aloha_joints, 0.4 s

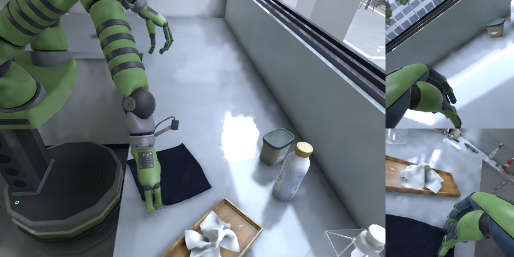R joints -20 54 -71 104 6 18 56, 559 -599 27, 1 1 -100, 8 -100 -1, 32, tips 15 18 147, 23 64 144, 6 64 144. L joints -40 29 0 107 -62 42 80, 563 -65 210, 0 0 -100, -100 2 0, 26, tips 15 -20 147, 23 -60 143, 6 -62 143. Torso joints 460. Camera 597 -985 587, 11 76 -64, 99 -9 6
[-0.707, 0.512, -0.005, 1.865, -1.082, 0.728, 1.396, 0.22, 0.015, -0.020, 0.147, 0.023, -0.060, 0.143, 0.006, -0.062, 0.143, -0.354, 0.935, -1.244, 1.808, 0.112, 0.310, 0.974, 0.27, 0.015, 0.018, 0.147, 0.023, 0.064, 0.144, 0.006, 0.064, 0.144, 0.460]

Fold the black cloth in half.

[-0.803, 0.655, 0.000, 1.795, -1.136, 0.718, 1.510, 0.26, 0.015, -0.018, 0.147, 0.023, -0.064, 0.143, 0.006, -0.064, 0.144, -0.260, 0.750, -1.108, 1.872, -0.035, 0.096, 0.728, 0.27, 0.015, 0.017, 0.147, 0.023, 0.064, 0.144, 0.006, 0.064, 0.144, 0.460]
